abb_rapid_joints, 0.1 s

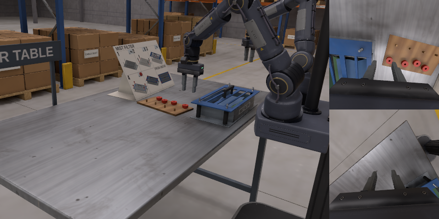R joints 10 10 -15 98 -17 65 -73, 390 -414 193, 0 0 -100, -82 57 0, 39. L joints -9 32 0 98 -25 55 -66, 474 170 117, 0 0 -100, 100 0 0, 41. Torso joints 540. Base. Camera -144 1409 491, 49 -81 -33, -85 -53 5
T_ROB_R: MoveAbsJ [9.9,10.3,-14.9,97.8,-17.5,64.7,-73.0], vmax, fine, tool0;
T_ROB_R: g_MoveTo 38.7;
T_ROB_L: MoveAbsJ [-8.6,32.2,0.2,98.3,-24.7,55.2,-65.9], vmax, fine, tool0;
T_ROB_L: g_MoveTo 40.7;
Set_torso [540.1];
Set_base [0.0,0.0,0.0];

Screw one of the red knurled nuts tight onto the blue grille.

T_ROB_L: MoveAbsJ [-9.1,36.7,0.0,96.0,-25.2,53.1,-64.6], vmax, fine, tool0;
Set_base [-0.1,0.0,0.0];
